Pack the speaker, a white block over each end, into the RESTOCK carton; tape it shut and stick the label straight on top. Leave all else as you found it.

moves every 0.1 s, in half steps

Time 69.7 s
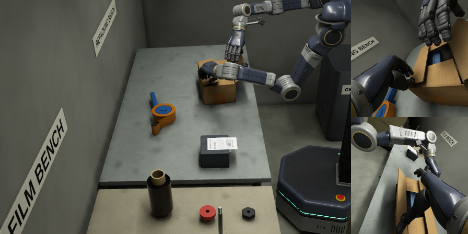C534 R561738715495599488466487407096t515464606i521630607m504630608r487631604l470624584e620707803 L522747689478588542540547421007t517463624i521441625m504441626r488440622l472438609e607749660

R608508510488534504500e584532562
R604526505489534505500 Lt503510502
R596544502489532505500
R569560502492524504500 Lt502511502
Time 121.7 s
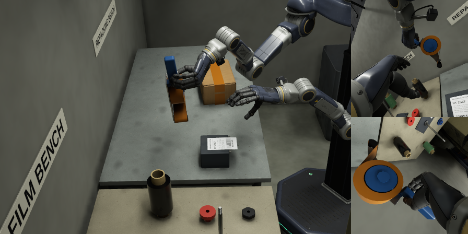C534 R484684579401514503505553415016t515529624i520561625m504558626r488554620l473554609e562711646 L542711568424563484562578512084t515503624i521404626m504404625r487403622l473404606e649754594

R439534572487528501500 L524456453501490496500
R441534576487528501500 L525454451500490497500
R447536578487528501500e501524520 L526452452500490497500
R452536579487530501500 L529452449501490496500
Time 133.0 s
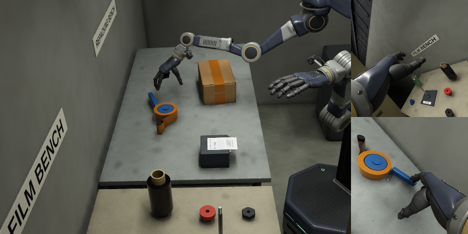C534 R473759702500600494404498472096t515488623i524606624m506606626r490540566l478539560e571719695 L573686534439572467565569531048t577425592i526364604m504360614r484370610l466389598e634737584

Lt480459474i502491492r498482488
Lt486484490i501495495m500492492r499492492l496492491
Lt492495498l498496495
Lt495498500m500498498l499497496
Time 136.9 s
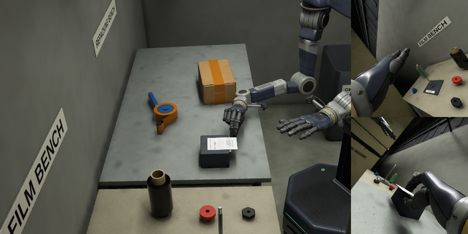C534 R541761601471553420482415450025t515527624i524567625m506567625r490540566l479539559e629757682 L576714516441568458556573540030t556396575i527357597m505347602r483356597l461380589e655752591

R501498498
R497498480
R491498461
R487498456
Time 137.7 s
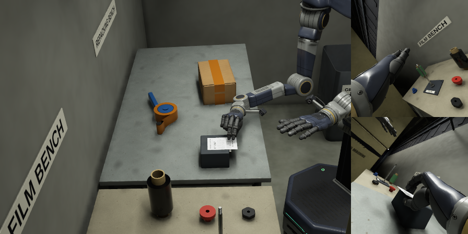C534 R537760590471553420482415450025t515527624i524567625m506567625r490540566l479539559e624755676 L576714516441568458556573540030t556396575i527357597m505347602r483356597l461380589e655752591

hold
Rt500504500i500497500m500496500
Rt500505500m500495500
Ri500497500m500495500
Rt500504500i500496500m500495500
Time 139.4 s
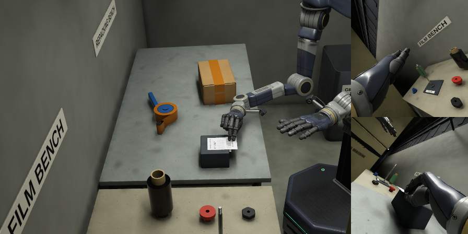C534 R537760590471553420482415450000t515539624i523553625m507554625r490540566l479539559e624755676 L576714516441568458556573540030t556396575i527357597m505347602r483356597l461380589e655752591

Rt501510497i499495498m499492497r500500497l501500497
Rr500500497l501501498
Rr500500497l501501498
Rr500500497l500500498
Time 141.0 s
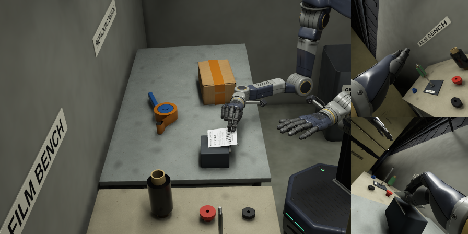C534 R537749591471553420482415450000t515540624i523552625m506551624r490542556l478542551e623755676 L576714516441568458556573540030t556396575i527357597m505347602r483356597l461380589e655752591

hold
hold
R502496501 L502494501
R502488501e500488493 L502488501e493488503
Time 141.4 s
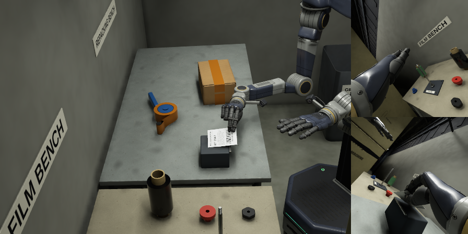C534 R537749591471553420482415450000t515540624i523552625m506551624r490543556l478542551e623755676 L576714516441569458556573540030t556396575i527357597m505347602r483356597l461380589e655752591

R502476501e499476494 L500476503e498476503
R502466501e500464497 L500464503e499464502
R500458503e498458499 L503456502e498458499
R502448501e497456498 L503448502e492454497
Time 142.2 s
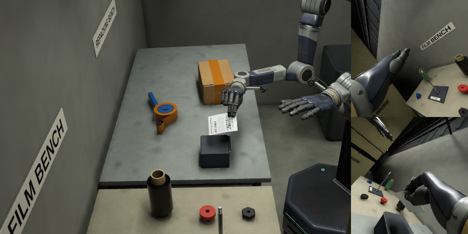C534 R537732590471553420482415450000t515540624i523552625m506551624r490543556l478542551e623739675 L576697516441568458556573540030t556396575i527357597m505347602r483356597l461380589e653735591

R502458501e498458499 L502456501e498458499
R500456503e498458499 L502456504e498458499
R500458503e498458499 L502460504e500460500
R502458501e498458499 L502460501e500460500
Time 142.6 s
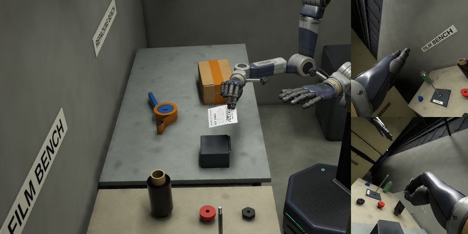C534 R537722590471553420482415450000t515540624i523552625m506551624r490543556l478542551e623730675 L576687517441569458556573540030t556396575i527357597m505347602r483356597l461380589e653726591

R503460502e498458499 L502458501e498458499
R503460502e500458497 L502458501e500458500
R502458501t502511496i499495498e500458497 L502458501e500458500
R502456501e497458498 L502458501e500458500
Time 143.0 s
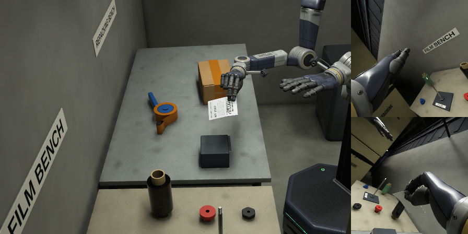C534 R537713590471553420482415450000t515540624i523551625m506551624r490543556l478542551e623721675 L576678516441568458556573540030t556396575i527357597m505347602r483356597l461380589e653717591

R502456501e497458498 L503458502e499458502
R502458501e498458499 L503458502e497458500
R502462501e498458499 L500460503e500460500
R502470501e498458499 L500468503e506462502
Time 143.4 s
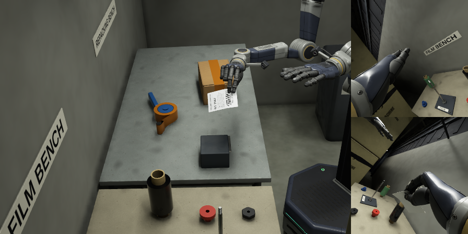C534 R537705590471553420482415450000t515540624i523551625m506551624r490543556l478542551e623711675 L576670516441568458556573540030t556396575i527357597m505347602r483356597l461380589e653708591

R500482503e498470499 L502482501e508474503
hold
R503498502
R502496501
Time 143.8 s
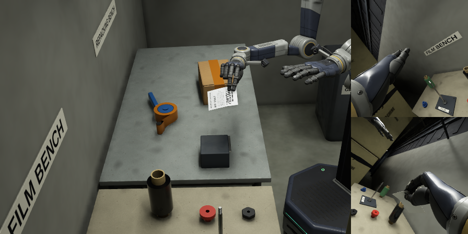C534 R537703590471553420482415450000t515540624i523551625m506551624r490543556l478542551e623708675 L575668516441569458556573540030t556396575i527357597m505347602r483356597l461380589e655705592

R502496501
L503496502
B500499500
B498493497
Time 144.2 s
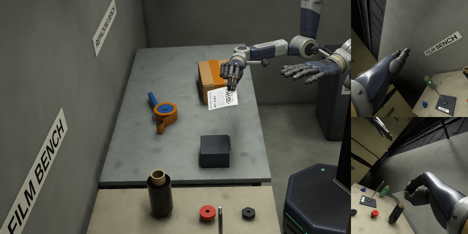C534 R537703590471553420482415450000t515540624i523551625m506551624r490543556l478542551e623708675 L576668516441569458556573540030t556396575i527357597m505347602r483356597l461380589e655705592

B496484494
B494473490
B493463486
B490454483
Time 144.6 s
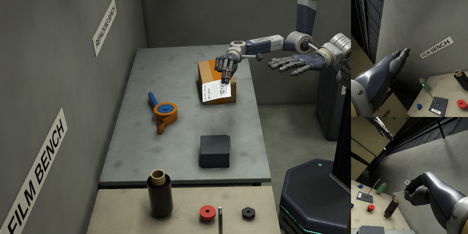C534 R533703604469553421481415450000t515540624i523551625m506551624r490543556l478542551e621708688 L569668529439569460557573538030t556396575i527357597m505347602r483356597l461380589e650705603

B488447480
B487442478
L504498501500498500500 B487439477
B486436476
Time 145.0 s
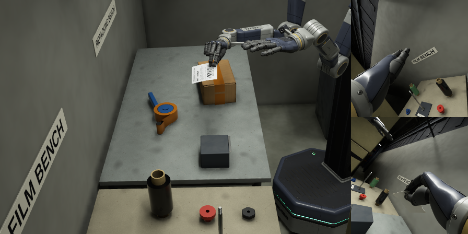C534 R523703644463553424477415452000t515540624i523551625m506551624r490543556l478542551e618708716 L553668567437569464559573534030t556396575i527357597m505347602r483356597l461380589e641705630

L502498501 B485435475
B485436475
B486439477
Rt502511496i498495497 B487443478
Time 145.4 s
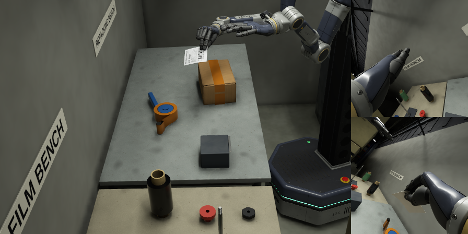C534 R516703680458553426474415454000t515540624i523551625m506551624r490543556l478542551e616708749 L542668600435569468562573530030t556396575i527357597m505347602r483356597l461380589e633705661

B489449480
B490456483
B492464487
B494473490
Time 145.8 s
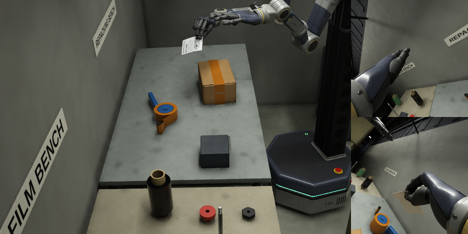C534 R513703711454553429471415456000t515540624i522552624m506551624r490543556l478542551e616708772 L534667630433569471563573527030t556396575i527357597m505347602r483356597l461380589e628705683

B497483494
hold
hold
hold
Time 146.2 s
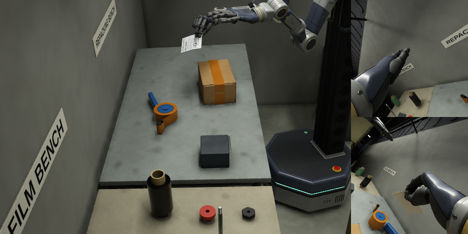C534 R512703713454553429471415455000t515540624i522552624m506551624r490543556l478542551e616708776 L533668633433569472563573526030t556396575i527357597m505347602r483356597l461380589e627705688

hold
hold
hold
hold
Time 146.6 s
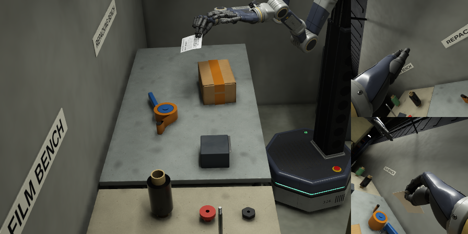C534 R513703714454553429471415456000t515540624i522552624m506551624r490543556l478542551e616708776 L533668633433569472563573526030t556396575i527357597m505347602r483356597l461380589e627705688

hold
hold
hold
R507496500502498501500 L496502512502508497500
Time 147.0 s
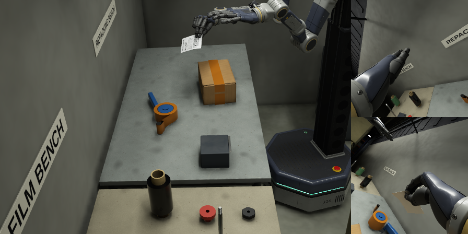C534 R513703713454553429471415455000t515540624i522552624m506551624r490543556l478542551e616708776 L533668633433569473564572526030t556396575i527357597m505347602r483356597l461380589e627705688

R512494504502494504500 L489506526502518494500
R515502506502492504500 L483520534503524490500
R517512504502492504500 L482534539502528487500
R519520501504490505500 L483542542502530487500
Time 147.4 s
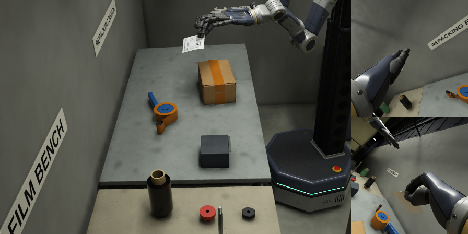C534 R516704714456553428476415452000t515540624i522552624m506551624r490543556l478542551e616708777 L529674641435575487574566514030t556396575i527357597m505347602r483356597l461380589e626704686

R520522502504490505500 L487544542502532487500
R522522503504490505500 L490546542502534487500
R521522505504490505500 L493546541500534486500
R521522505503490507500t502510497i500495498m499495497 L497546542500534486500
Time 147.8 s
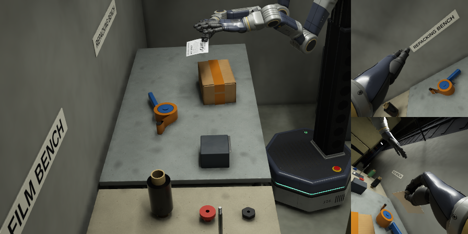C534 R520710715460554426483416448000t515540624i522552624m506551624r490543556l478542551e617709778 L527685651442582503581558495030t556396575i527357597m505347602r483356597l461380589e626704684

R521522505503490507500 L501546540499532484500
R521522505504490505500 L503546537498532486500
R521522505504490505500 L507546535498534486500
R521522505504488505500 L510548531496534485500
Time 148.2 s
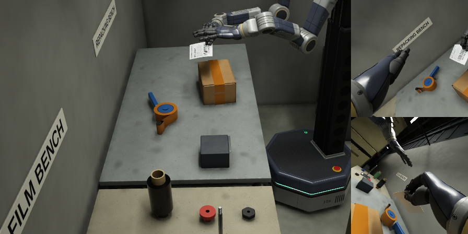C534 R524715715463554424491417445000t516540624i524551624m506550624r490543556l478542551e618709779 L528695659454588514583548473030t556396575i527357597m505347602r483356597l461380589e624703681

R521522505503488507500 L512546528495532487500
R520522507503490507500 L514546525495532487500
R521522508503490507500 L518548523493532485500
R521522508504490505500 L519546521492532487500
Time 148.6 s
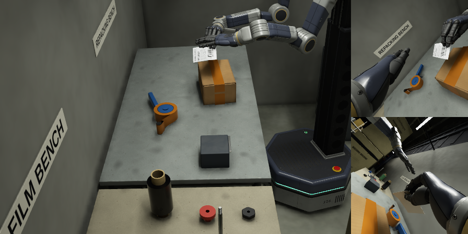C534 R528719716466554423499418443000t516540624i524551624m506550624r490543556l478542551e618709780 L531705664466592519579539453030t556396575i527357597m505347602r483356597l461380589e623702678

R521522508504490505500 L520546517491534489500
R523522506503490507500 L521546512491534489500
R523522506503490507500 L521546508491532489500
R521522508503490507500 L524546505490532490500
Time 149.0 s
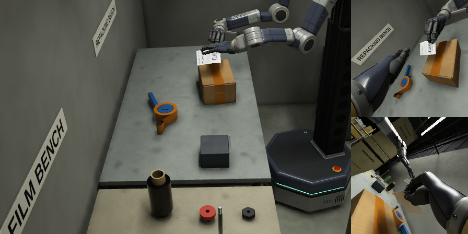C534 R533725718470554422508419441000t516540624i524551624m506550624r490543556l478542551e618709781 L536717667481596519566527430030t556396575i527357597m505347602r483356597l461380589e621700675

R520522509503490507500 L525548503490532490500
R520522509501490506500 L523548499489532492500
R520522509501490506500 L521546495487532494500
R519520508501490506500 L520544492487530494500
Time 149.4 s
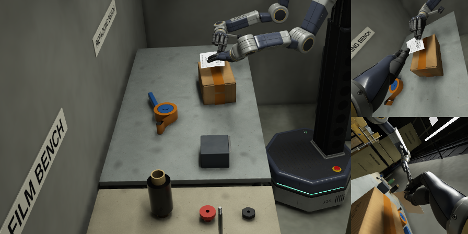C534 R537730720473553420516420442000t516540624i524551624m506550624r490543556l478542551e618709782 L541728666491599514548517414030t556396575i527357597m505347602r483356597l461380589e619698672

R515520506501490506500 L516540492489526495500
R514524505502494504500 L513538492491520496500
R511524505500496503500 L512534494494514498500
R508514503 L507520497497506498500
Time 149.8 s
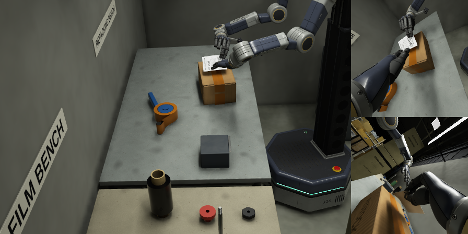C534 R540735721475553419521421442000t516540624i524551624m506550624r490543556l478542551e616709782 L543735664495599510536511407030t556396575i527357597m505347602r483356597l461380589e618696669

L504506501498502499500
hold
hold
R501508506500500510500 L498504513500498500500
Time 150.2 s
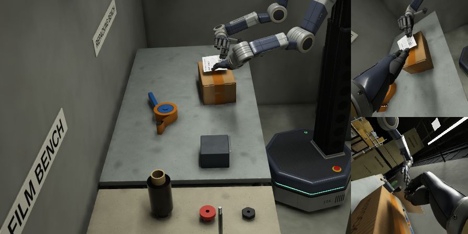C534 R540735721475553419521421442000t516540624i524551624m506550624r490543556l478542551e616709782 L543736664496599509535510407030t556396575i527357597m505347602r483356597l461380589e617696669

R499518509498502516500 L495510524
R499524509 L494516525500498500500
R499526504 L495518524
R502528501 L495520524
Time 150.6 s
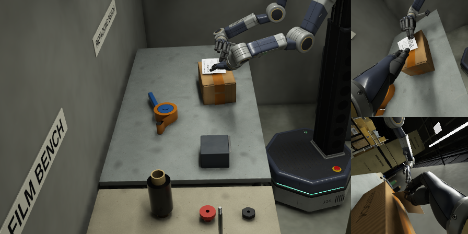C534 R539741722471550419526422443000t516540624i524551624m506550624r490543556l478542551e614708782 L542740669496599509537510408030t556396575i527357597m505347602r483356597l461380589e618697671

R503526500 L494520523
R502522504 L495518521
R503516507 L498514516
R503510507 L500508510
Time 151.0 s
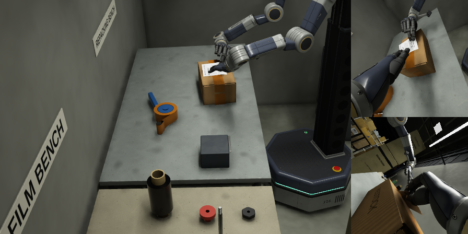C534 R539746722471550419526422443000t516540624i524551624m506550624r490543556l478542551e612708782 L540744673496599509537510408030t556396575i527357597m505347602r483356597l461380589e618698673

R502506504 L501504506
L502502504
hold
L502498501
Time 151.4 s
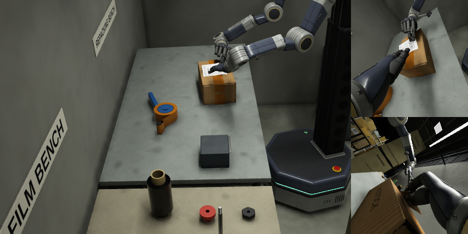C534 R539747723471551419526422443000t516540624i524551624m506550624r490543556l478542551e611707782 L540745673496599509537510408030t556396575i527357597m505347602r483356597l461380589e618698673

Rt501510497
L499498504
R503500502499502502500 L488504524
R504498501499504502500 L478512545
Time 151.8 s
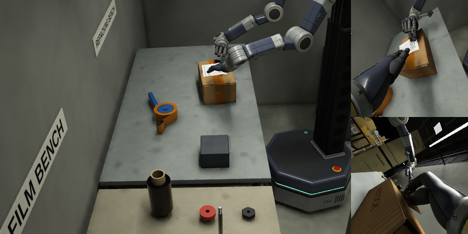C534 R539747723470550419526422443000t516540624i524551624m506550624r490543556l478542551e612708782 L538746677496599509537510408030t556396575i527357597m505347602r483356597l461380589e617698674

L480522559
L485530563
L490536552
Rt501507497i499496498m500497498 L493538537
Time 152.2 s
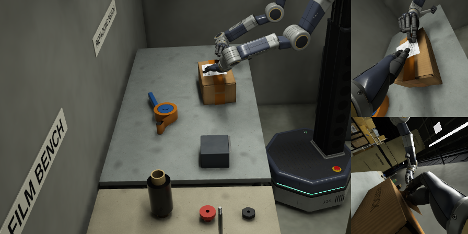C534 R539746723469550419525422442000t516540624i524551624m506550624r490543556l478542551e613708782 L535752688496600509537510408030t556396575i527357597m505347602r483356597l461380589e616698678

Rt500503499i500499499m500499499 L498536520
Rt500499500i500501500m500501500 L501530508
Rt500498500i500502500m500502500 L503524502
Rt500496500i500503500m500503500 L502518501i500499499
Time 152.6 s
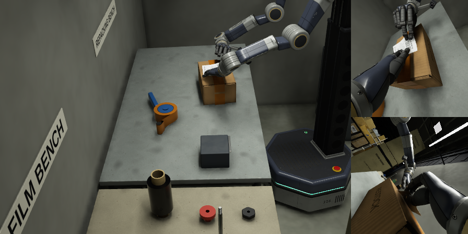C534 R539746723469550419525422442000t516538624i524553624m506552624r490543556l478542551e613708782 L534759690495599510537511408031t556396575i527356596m504345600r483356597l461380589e615697679

R501496498t500495500i500505500m500505500 L504518501
R500494497t500488500i500513501m500513501r500498504l500498504 L504520501i499500499r500501501
R500494500t500486499i500512501m500513501r500499503l500499503 L503520502i499500500r500501502
R500494500t499487499i500509501m500510501r500498507l501498506 L503518502m500505506r500501502
